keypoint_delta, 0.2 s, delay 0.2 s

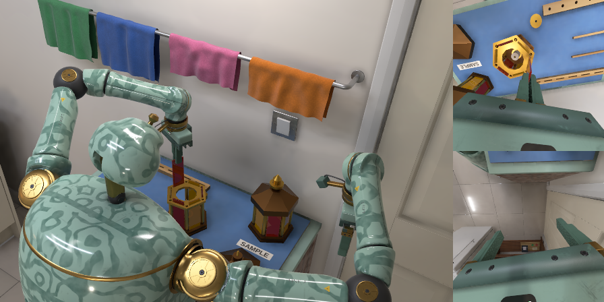R 333 845 799, 1 100 0, 33 0 94, 110. L -120 877 1130, 0 100 0, -56 0 83, 3. Base. Camera 1119, 2 60 80, 100 -4 0

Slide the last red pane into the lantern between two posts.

R500500501 L500575502504501496498501503 B500500500
